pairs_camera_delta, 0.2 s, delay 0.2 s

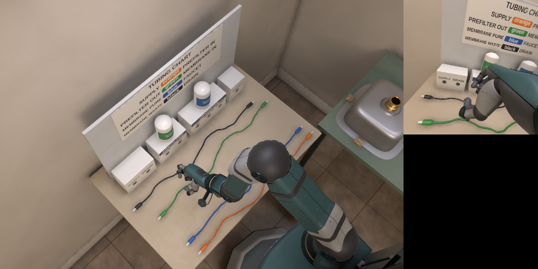R -71 174 1395, -52 45 72, -45 -87 22, 18, tips 17 24 106, 17 70 108, 6 44 74. Camera 2287, 1 -42 -91

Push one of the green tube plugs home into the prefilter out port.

position x=-37 y=+73 z=+58 rotation rx=-4.2 ry=-1.7 rz=-2.8 grip=+1 thumb thumb_x=+0 thumb_y=+0 thumb_z=+0 index index_x=-1 index_y=+1 index_z=+0 middle middle_x=+0 middle_y=+0 middle_z=+1
